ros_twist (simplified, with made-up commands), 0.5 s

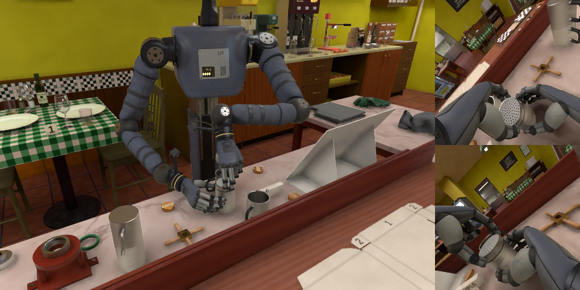R 480 -71 59, 17 96 -21, 98 -17 0, 56, tips 15 11 124, 21 83 125, 4 82 125, -13 79 122, -28 78 110. L 484 -57 106, -1 1 -100, -100 2 2, 57, tips 15 -10 124, 24 -82 125, 6 -82 125, -10 -40 63, -21 -39 57. Base. Camera 1258 -274 611, -88 22 -42, 25 97 -1

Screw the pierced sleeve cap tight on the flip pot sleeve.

right_twist: {linear: {x: 0.007, y: -0.001, z: 0.001}, angular: {x: 0.00, y: 0.00, z: 0.43}}
right_gripper: {position: 0.042}
right_thumb: {thumb_x: 0.000, thumb_y: 0.000, thumb_z: 0.000}
right_index: {index_x: 0.000, index_y: 0.000, index_z: 0.000}
right_middle: {middle_x: 0.000, middle_y: 0.000, middle_z: 0.000}
right_ring: {ring_x: 0.000, ring_y: 0.000, ring_z: 0.000}
right_little: {little_x: 0.000, little_y: 0.000, little_z: 0.000}
left_twist: {linear: {x: -0.003, y: 0.000, z: -0.003}, angular: {x: -0.03, y: 0.02, z: -1.84}}
left_gripper: {position: 0.042}
left_thumb: {thumb_x: -0.002, thumb_y: -0.004, thumb_z: -0.002}
left_index: {index_x: 0.000, index_y: 0.004, index_z: -0.002}
left_middle: {middle_x: 0.000, middle_y: 0.005, middle_z: -0.002}
left_ring: {ring_x: 0.000, ring_y: 0.000, ring_z: -0.007}
left_little: {little_x: -0.001, little_y: 0.000, little_z: -0.003}
cmd_vel: {linear: {x: 0.000, y: 0.000}, angular: {z: 0.000}}
